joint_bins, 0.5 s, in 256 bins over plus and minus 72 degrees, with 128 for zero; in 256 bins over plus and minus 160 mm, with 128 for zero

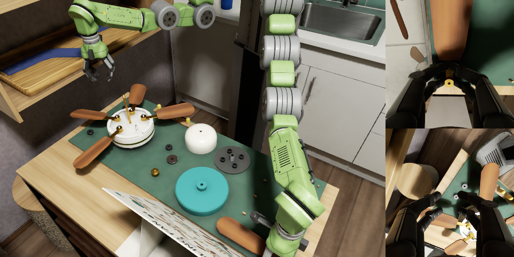R joints 4 3 87 23 122 146 -26, 554 -227 173, 0 0 -100, -81 59 0, 31, tips 19 -24 146, 18 23 147, -18 24 146, -18 -23 147. L joints 48 46 8 42 140 118 110, 472 632 29, 0 0 -100, -95 -31 0, 0, tips 18 6 146, 18 -10 146, -18 -17 146, -18 15 146. Torso joints 731. Base. Camera 812 760 786, -41 -59 -69, -81 59 -3

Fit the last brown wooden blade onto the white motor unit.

128 128 128 128 128 128 128 63 128 128 128 128 128 128 128 128 128 128 128 128 125 116 144 137 115 150 106 0 128 131 129 128 124 130 128 123 130 128 133 131 128 128 128 128
